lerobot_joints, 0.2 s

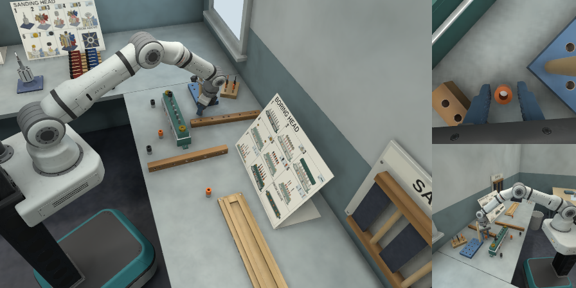R joints 10 65 67 18 59 48, 703 -51 29, -12 29 -95, 93 38 0, 35. Torso joints 552. Base. Camera -95 -858 1019, 51 45 -73, 69 -72 4
{"j1.pos": 9.8, "j2.pos": 64.7, "j3.pos": 67.0, "j4.pos": 17.9, "j5.pos": 59.4, "j6.pos": 47.5, "grip.pos": 32, "t1.pos": 552.4, "forward.pos": 0.0, "left.pos": 0.0, "turn_left.pos": 0.0}

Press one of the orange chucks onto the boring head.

{"j1.pos": 9.8, "j2.pos": 64.8, "j3.pos": 67.0, "j4.pos": 17.9, "j5.pos": 59.3, "j6.pos": 47.5, "grip.pos": 32, "t1.pos": 552.4, "forward.pos": 0.0, "left.pos": 0.0, "turn_left.pos": 0.0}
